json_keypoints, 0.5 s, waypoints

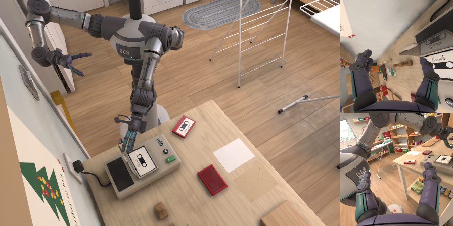R 288 -109 1091, -10 99 -7, 99 9 -14, 83, tips 0 -50 96, 8 49 97, -8 49 97. L 573 173 1043, 88 0 -48, -47 -9 -88, 78, tips 0 45 96, 8 -44 97, -8 -44 97. Camera 865 380 1707, -57 -14 -81, -25 97 1
{"right": {"points": [300.6, -228.0, 1099.7, 237.5, -113.6, 1098.4, 339.3, -104.1, 1084.4], "thumb": [0.0, -49.8, 96.1], "index": [7.6, 49.0, 96.9], "middle": [-7.6, 49.0, 96.9]}, "left": {"points": [467.4, 173.2, 1100.5, 549.7, 168.8, 1000.3, 596.3, 177.8, 1086.4], "thumb": [0.0, 45.3, 96.3], "index": [7.6, -44.3, 97.0], "middle": [-7.6, -44.3, 97.0]}}

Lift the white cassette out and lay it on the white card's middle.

{"right": {"points": [300.8, -227.8, 1099.6, 237.6, -113.5, 1098.3, 339.4, -104.0, 1084.3]}, "left": {"points": [462.3, 214.8, 1090.4, 517.5, 174.8, 983.6, 573.4, 211.8, 1029.6], "thumb": [0.0, 37.9, 96.7], "index": [7.6, -37.1, 97.5], "middle": [-7.6, -37.1, 97.5]}}
